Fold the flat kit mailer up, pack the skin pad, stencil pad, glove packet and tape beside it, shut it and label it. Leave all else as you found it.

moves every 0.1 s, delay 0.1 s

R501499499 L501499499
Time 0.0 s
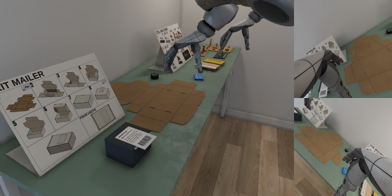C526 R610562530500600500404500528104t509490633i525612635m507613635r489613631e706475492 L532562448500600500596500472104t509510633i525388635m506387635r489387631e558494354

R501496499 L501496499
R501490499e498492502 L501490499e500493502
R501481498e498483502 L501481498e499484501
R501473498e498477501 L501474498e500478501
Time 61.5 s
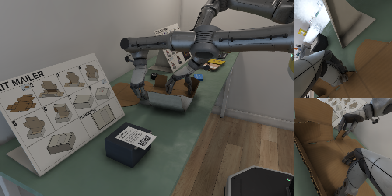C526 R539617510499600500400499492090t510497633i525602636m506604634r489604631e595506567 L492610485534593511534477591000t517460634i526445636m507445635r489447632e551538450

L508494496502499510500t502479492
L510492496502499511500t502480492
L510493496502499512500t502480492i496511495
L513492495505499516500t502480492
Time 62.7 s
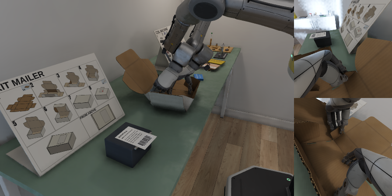C526 R540617510499600500400499491090t510497633i526601636m507604634r489604631e595506567 L505604480464586537546481587000t517459634i525445636m507444635r488446632e543500422

Lt502480492
L502500500t501481493i498510496
L509502496500502500500t501484494i498509496m499504498
L518504493500504500500t501485495i498508497
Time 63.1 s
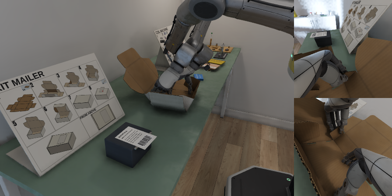C526 R539617510499600500400499491090t510497633i526601636m507603634r489604631e595506567 L505604479463585537545481587000t517459634i525445636m507444635r488446632e543500422

L523508491499503500500t500487495i498507497m500503498r501505498
L521511493498500500500t500487496m500503499
L517512499494493502500t500488496
L512511504491487503500t500488496i499506498r500504498
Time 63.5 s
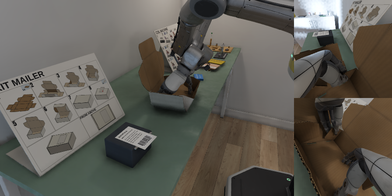C526 R539617510499600500400499491090t510497633i526601636m507604634r489604631e595506567 L513606477463585538548482586000t517460634i524445635m507444635r489447632e543499422

L507508505492489502500t500488497i500505499m500502499
L502506503t500488496
L499505500499498500500t500489497i499506498r500502499
Lt500489496
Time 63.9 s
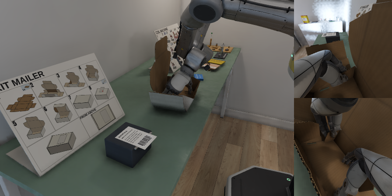C526 R540617510499600500400499491090t510497633i526601636m507604634r489604631e595506567 L516608477456586526537491592000t517460634i525444636m506445635r489448631e544503432

Lt500489496
R503509501t501507501i499499500m499498501r500494500 Lt500489496
R507489503t501519501i499492501m499495501e503486499 Lt500489497
R512464504500502497500t502534499i498484501m499490501e511463500 Lt500489497
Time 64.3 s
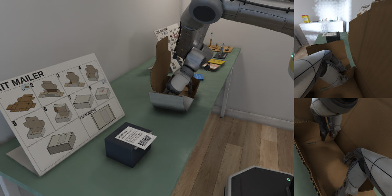C526 R540617510499600500400499491088t510499633i525602636m507605634r489600631e595506567 L516609477456586525536491593000t517460634i525445636m507445635r489448631e544503432

R517442505500508496500t503542494i499477499m500486500r500497500e519445500 L499502500t500489497
R522438506500516493500t502532492i499479497m500485499r500495500 Lt500489497m500501500
R522448509498523491500t498488501i501508499m500501500r500498500 Lt500489497
R517460512494526490500t496480505i501513501m500502501r500496500 Lt500489496m500501499
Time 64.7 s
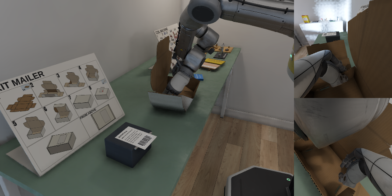C526 R547596514505600499400505506022t518543629i524576634m506587635r489594631e602488568 L516609477456586525536491593000t517460635i525445636m507445635r489448631e544503432

R511477511490529490500t497486504i501507501m500499501r500494500 Lt500489497
R506489510487530491500t500501501i500495500m500492500r500491500 Lt500489496
R503496508486531492500t501504500i500491500m500490500r500490500e506507511 Lt500489497r500502499
R502498508486531493500t501504500i500490500m500490500r500490500e506508512 Lt500489497
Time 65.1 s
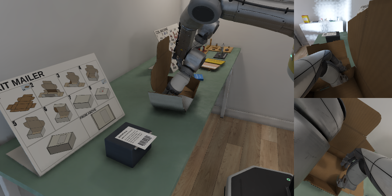C526 R551588517514597480412521543043t514526634i525585636m506585636r489587631e609481571 L516609477456586525536491593000t517460634i525445636m507445635r489448631e544503432

R503499508486531493500i500489500m500490500r500489500e507510513 Lt500489497
R503499509485531493500i500494500m500494500r500495500e508512515 Lt500489497
R503499508485531493500i500498499m500499499r500495500e509512515 Lt500489497
R503499509485530493500t501513497i499492498m500496499e509512514 Lt500489496
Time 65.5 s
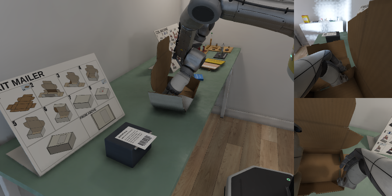C526 R552587520508589455442541570030t515528634i525573636m506575636r489576631e612484577 L516609477456586525536491593000t517460635i525445636m507445635r489448631e544503432

R504500508486530493500t500499500i500499500m500499500r500499500 Lt500489496
R504500508486531493500t500502499i500499500m500499500r500499500 Lt500489496
R504500507485531493500t499494501i501503501m500499500 Lt500489497
R504500507485530493500m500499500 Lt500489497
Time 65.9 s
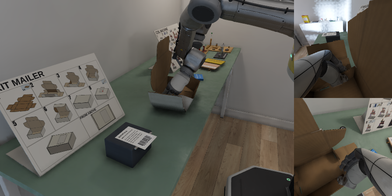C526 R552586523493578437480560577024t516532633i525571635m506573635r489573631e617488583 L516609477456586525536491593000t517460634i525444636m507445635r489448631e544503432

R504501507485531493500 Lt500489497
R505503507486529493500e511511512 Lt500489497
R508512515485521497500e519520519 Lt500489496
R510523522485511501500 Lt500489496
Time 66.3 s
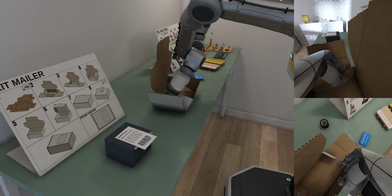C526 R553587526471565430517575563027t515529634i525572636m506572635r489573631e622492589 L516609477456586525536491593000t517460635i525444636m507445635r489448631e544503432

R507528516489504502500 Lt500489496
R501526501 Lt500489497r500502499
R495516484 Lt500489497
R492505476 Lt500489497i498507497
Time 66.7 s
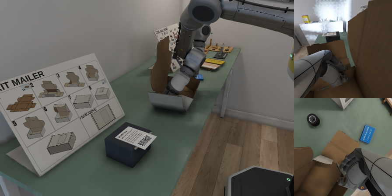C526 R554597530466555424519583552027t515529634i525572636m506572635r489573631e628503596 L516609478456586525536492593000t517460634i525444636m507445635r489448631e544503432

R493494479 Lt500489496
R495487486 Lt500489496
R495479489 Lt500489496i499505498
R494475489e495487493 Lt500489497i499506498
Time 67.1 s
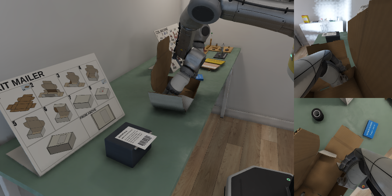C526 R551595523466556424519583552027t515529634i525572636m506572635r489573631e623502592 L516609477456586525536491593000t517460634i525444636m507445635r488448631e544503432

R495482491 Lt500489497
R498492495 Lt500489497r500501499
R500498498 Lt500489496
Lt500489497
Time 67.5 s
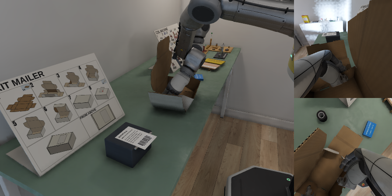C526 R550589520466556424519583553027t515529634i525572636m506572635r489573631e622498590 L516609477456586525536491593000t517460634i525444636m507445635r488447631e544503432

Lt500489497
Lt500489497
R501499498 Lt500489496r501501500
R501499497 Lt500489496
Lt500489496
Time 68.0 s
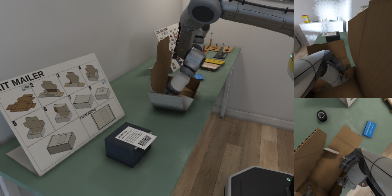C526 R550589520466556424519583552027t515529634i525572636m506572635r489573631e622498590 L516609477456586525536491593000t517460634i525444636m507445635r489447631e544503432

R501499498 Lt499489496
Lt500489497
Lt500489497
R501503500 Lt500489497
R500512503 Lt500489496
R498519506501500501500 Lt500489496
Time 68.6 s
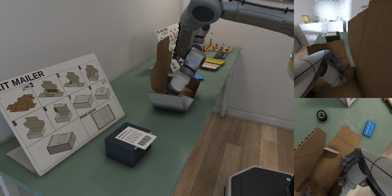C526 R550589520466556424519583552027t515529634i525572636m506572635r489573631e622498590 L516609477456586525536491593000t517460634i525444636m507445635r489447631e544503432

R493519505 Lt500489496
R489515503m500506502 Lt500489497
R486511502m500510504 Lt500489497i498507497
R483504503499501500500m500509503r499504501 Lt500489497
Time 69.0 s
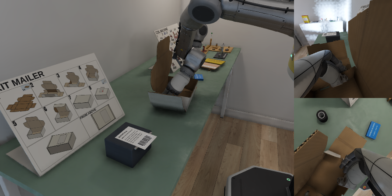C526 R547595522466556425518582553024t515529634i525572636m507567633r489570631e619502590 L516609477456586525536491593000t517460634i525445636m507445635r489447632e544503432

R482500504m500507502 Lt500488496i499506498
R484499503m500501500r500505501 Lt500488496
R491498501m500498499 Lt500489496
Rm500497499 Lt500489496
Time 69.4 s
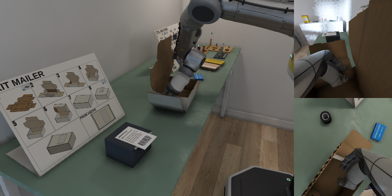C526 R540596524466556424519583553029t515529634i525572636m506575636r488573632e617506589 L516609477456586525536491593000t517460634i526444636m507445635r489446632e544503432

R500499499i500501500 Lt500489496
Rr500500499 Lt500489497
R501500498 Lt500489497
R504502496500503500500r500499500 Lt500488497
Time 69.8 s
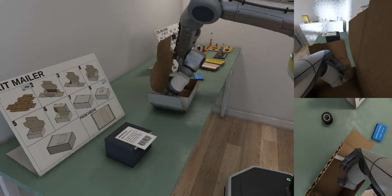C526 R539596524465556425519583553028t515529634i525572635m506573635r489574631e616506589 L516609477456586525536491593000t517460634i526445636m507445635r489446632e544503432

R505504494500504500500 Lt500488496m500501500
R504507494 Lt500488496
R502510494 Lt500489496
R500512495498500501500i500503500r499506502 Lt500489496i498506497
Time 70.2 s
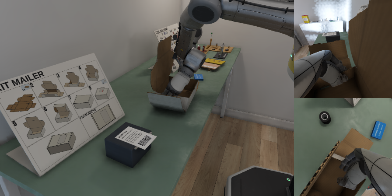C526 R540597523462556426521583552027t515529634i525570635m506573635r489568630e616505589 L516609477456586525536491593000t517460634i526445636m507444635r489446632e544503432

R500513494497500501500r499509503e496513500 Lt500489496
R500511496497500501500i500509502r499509503e497511500 Lt500489496
Ri501512503m501506502r499511503 Lt500489497
Ri501515503m501508502r499513503 Lt500489497
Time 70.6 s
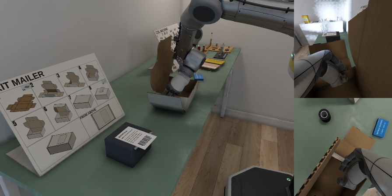C526 R540598522461554425520584550020t515529634i524563633m506567634r489566630e615506588 L516609477456586525536492593000t517460634i525444635m507444635r489446632e544504432

Ri502516503m501509502r499514503 Lt500489497
Ri502518503m501510503r499515503 Lt500493498i499504499r500501499
Ri502519503m501511503r499516503 Lt500499500i500501500m500501500r500501500
Ri502520503m501511503r498517503 Lt500501500i500499500m500499500r500499500
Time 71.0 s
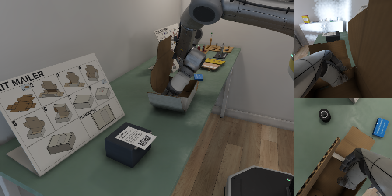C526 R540598522461554425520584550022t515529634i524565634m506568634r489568630e615506588 L516609477456586525536492593000t517460635i525444636m507444635r489446632e544504432

Ri503521503m501511503r498517503
Ri503521503m501511503r498518503 Lt500500499i500499500m500498500r500498500
Ri503521503m501511503 Lt500501500i500498500m500498500
R501512499i503521502r498518503 Lt499504500i500496500m500496500r500496500
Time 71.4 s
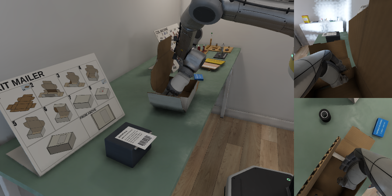C526 R539598522461554425520584550025t515529634i524568635m506571635r489570630e615506588 L516609477456586525536492593003t516462634i525443636m507443635r489445632e544504432

Ri504521502m501510502r497518503 Lt499506500i500492500m500492500r500492500
Rr497519503 Lt499504500r500491500
Ri504521501 Lt500500499
Ri504521501 L502492499501501500500t500498500
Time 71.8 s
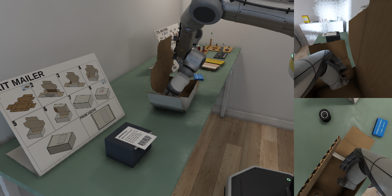C526 R539597521461554425521584550027t515529634i524570636m506572636r489571630e615506588 L516609477456586525536492593016t516467635i525435636m507435635r489436632e544504432

Rr497520503 L507473496502502499500t500497500r499499500
Ri505522501 L510458490505504495500t500499500i499499500m500499500r499498500e502461469
Rr497520504 L509456483508506487500e500460445
Ri505522501m502509501r497520504 L506462476511507479500t500501500i500499500e499470422
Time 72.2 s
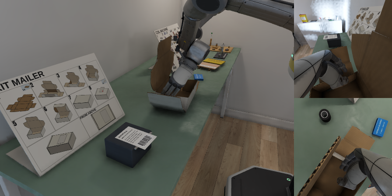C526 R539597521461554425521584550027t515529634i524570635m506573636r489571631e615506588 L519600475459586529539488591014t516465634i525435636m507434635r488434632e545496426

Ri505522501r497521503 L504468471513509474500e500485407
Rm501507501 L502473469515510471500e505497404
Ri505522501m501507502 L501475468515511469500e509509408
L498479467517510470500
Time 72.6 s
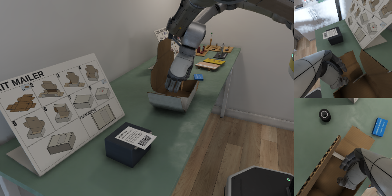C526 R539597521461554426521584550028t515529634i525571635m507574635r489571631e615506588 L523585464497587550539455581016t516465634i525434636m507434636r488433632e545487392

Rm501506501r496521503 L492488461519508474500
Rm501505501r496522503 L485501454522505479500
L478517449523502484500
L478531455521499490500
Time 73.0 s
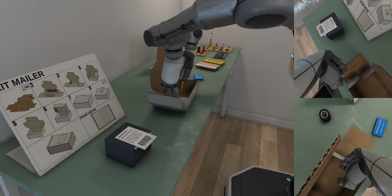C526 R539597521461554426521584550028t515529634i525572635m507574635r489571631e615506588 L521581448529566569526425561016t516466634i525434636m507434636r488433632e551498361

Ri506522501 L487544475512498495500
Rm501504501 L496545493e497525497
Rr497523502 L500528503e495513504
Rm500503501 Le499502501
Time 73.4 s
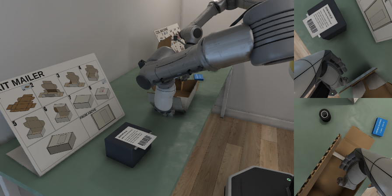C526 R539597521461554426521584550028t515529634i525572635m507574636r489572632e615506588 L517596439532553578520415549016t516466634i525433636m507434636r488433632e555512350

hold
Rm500503501 L499500500500500500500
Ri506522502m500502501 L499501501
hold
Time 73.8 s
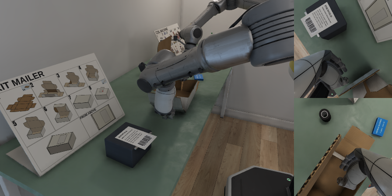C526 R539597521461554426521584550028t515529634i525572635m507574636r489572631e615506588 L517597439532553578520415549016t516466634i525434636m507434636r488433632e554513350

Rm500502501r496523502
Rm500502501r496524502
Rm500502500 L499500503
Rm500501500
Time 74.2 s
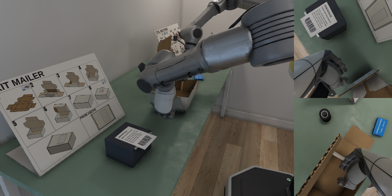C526 R539597521461554426521584550028t515529634i525572636m507573636r489572631e615506588 L517597439532553578520415549016t516466634i525434636m507434636r488433632e554513350

hold
Ri506521500
Rm500501500
Rr496525502 L500500502
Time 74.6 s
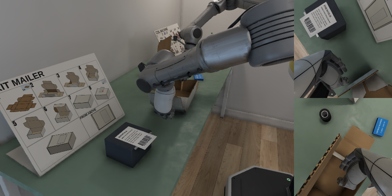C526 R539597521461554426521584550027t515529634i525571636m507573636r489572631e615506588 L516597439532553578520415549016t516466634i525434636m507434636r488433632e554513350

L504500511
Rm500502500 L509500522500499500500i500499500m500499500
Ri506523501 L512501528501499500500t499504500i500496500m500496500r500496500
L511503527502499499500t500501500i500499500m500499500r500499500
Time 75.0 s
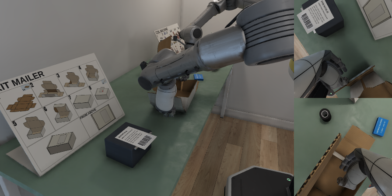C526 R539597521461554425521584550027t515529634i525571635m506572635r489572631e615506588 L519597445531553579519415549016t516466634i525433636m507433636r488432632e553513352

Ri506524501 L510504526502500499500t499503500i500497500m500497500r500497500
Rr496526503 L510504525502500499500t499506500i500495500m500495500r500495500
L511503526t498511500i500491500m500491500r500491500
L510502527t498514500i500490500m500490500r500490500e491499518
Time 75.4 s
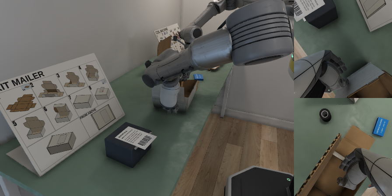C526 R539597521461554425521584550027t515529634i525571635m506572635r489572631e615506588 L523599455532550580518413547027t515471634i525428636m507428635r488427632e550515357

Ri506524500 L510501528499500501500t497516499i500490500m500489500r500490500
L510500528t499505500i500501500m500501500r500501500
Ri506525501 L510501526496500501500t499504500i500501500m500501500r500501500
L509502524492500503500t500501500
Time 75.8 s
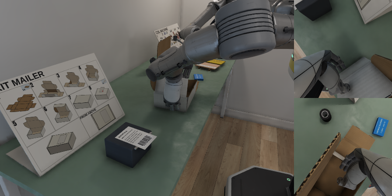C526 R539597521461554425520584550027t515529634i525570634m506572635r489573632e615506588 L527599466531551580519414547046t513483634i525420636m507420636r488420632e546514365

L508503521484500506500t500499500i500501500m499500500r500500499
Ri506526501 L507504518476500509500t501491499i499504499m500502499
L504503512479500508500t501483498i499508498m500505499
Rm501501500 Lt502476495i499512497m500507498
